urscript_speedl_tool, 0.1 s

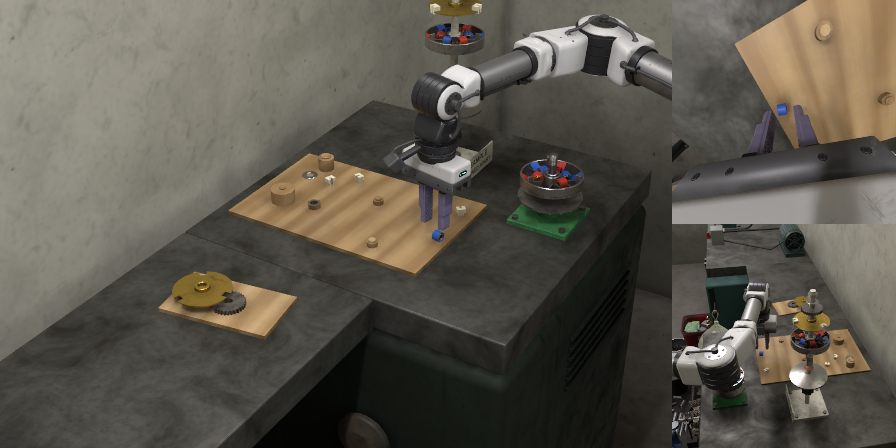R 137 943 1542, 0 100 0, -70 0 71, 27. Base. Camera 1856, -2 52 85, 100 3 0

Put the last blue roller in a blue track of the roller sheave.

speedl(in_tool([0.007, -0.015, 0.050, 0.00, 0.00, 0.00]), a=5)
rq_move(192)
set_base([0.000, 0.000, 0.00])
